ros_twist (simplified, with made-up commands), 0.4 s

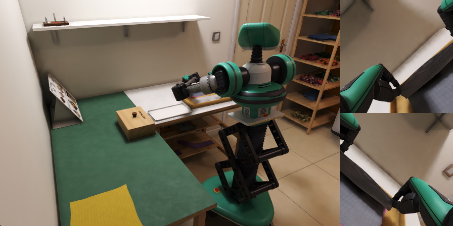R 658 -118 94, 45 0 -89, 88 13 45, 0, tips 12 40 125, 17 48 125, 7 45 63, -10 43 56, -22 42 51. L 664 98 94, 44 2 -90, -89 12 -44, 0, tips 12 -38 125, 17 -49 125, 6 -45 63, -11 -43 56, -22 -42 51. Base. Camera -952 1008 815, 80 -37 -47, -42 -91 0

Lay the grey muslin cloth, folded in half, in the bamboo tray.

right_twist: {linear: {x: -0.033, y: 0.003, z: -0.050}, angular: {x: 0.00, y: -0.15, z: 0.00}}
right_gripper: {position: 0.001}
right_thumb: {thumb_x: 0.000, thumb_y: 0.000, thumb_z: 0.000}
right_index: {index_x: 0.000, index_y: 0.000, index_z: 0.000}
right_middle: {middle_x: 0.000, middle_y: 0.000, middle_z: 0.000}
right_ring: {ring_x: 0.000, ring_y: 0.000, ring_z: 0.000}
right_little: {little_x: 0.000, little_y: 0.000, little_z: 0.000}
left_twist: {linear: {x: -0.033, y: 0.000, z: -0.050}, angular: {x: 0.00, y: -0.16, z: 0.00}}
left_gripper: {position: 0.000}
left_thumb: {thumb_x: 0.000, thumb_y: 0.000, thumb_z: 0.000}
left_index: {index_x: 0.000, index_y: 0.000, index_z: 0.000}
left_middle: {middle_x: 0.000, middle_y: 0.000, middle_z: 0.000}
left_ring: {ring_x: 0.000, ring_y: 0.000, ring_z: 0.000}
left_little: {little_x: 0.000, little_y: 0.000, little_z: 0.000}
cmd_vel: {linear: {x: 0.000, y: 0.000}, angular: {z: 0.000}}
